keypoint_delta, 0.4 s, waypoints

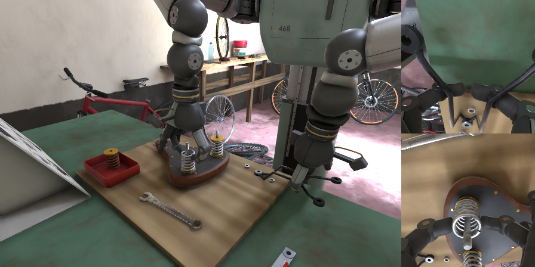R -33 284 505, -1 100 0, -70 0 71, 29, tips 0 -26 129, 23 82 144, 0 21 130, -23 78 145. L 240 336 462, -3 99 17, -71 10 -70, 6, tips 0 13 129, 23 -102 129, 0 -11 131, -23 -102 129. Base. Camera 368, 0 40 92, 100 0 0

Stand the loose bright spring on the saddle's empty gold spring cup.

R500501501503499496496499502t500499500i500500500m500501500r500500500 L500500500503499503497500496t500500500i500500500m500500499r500499500 B500500500
